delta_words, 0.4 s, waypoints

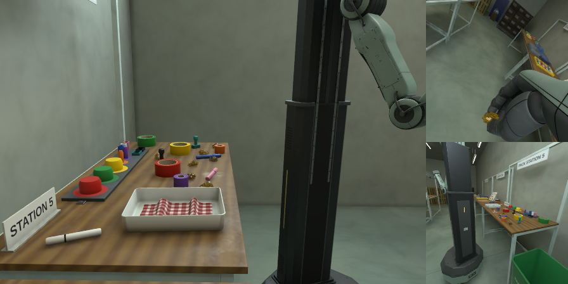R 759 105 636, 0 100 0, -20 0 -98, 7, tips 19 41 149, 31 67 150, 9 67 150, -14 49 78. Base. Camera 1246, 0 22 98, 100 -1 0

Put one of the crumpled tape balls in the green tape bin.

R left 2 tipaway 0 close 7t500503499i500498499m500498499r500500500 B442504422
